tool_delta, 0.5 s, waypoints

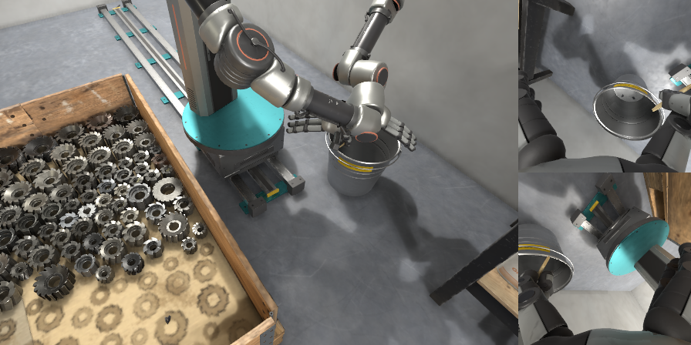R 179 679 713, -37 85 37, -91 -40 3, 126, tips 0 -102 125, 23 100 130, 0 98 133, -23 100 130. L 357 688 679, 30 94 -16, -86 34 38, 126, tips 0 103 125, 23 -102 129, 0 -102 129, -23 -100 130. Base. Camera 960, 0 77 64, 100 1 0

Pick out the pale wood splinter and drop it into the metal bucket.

R499501501500500499500t500502502i500502499m500505495r500502499 L500499500501500499500t500497503i500499500m500499500r500498498 B530493631
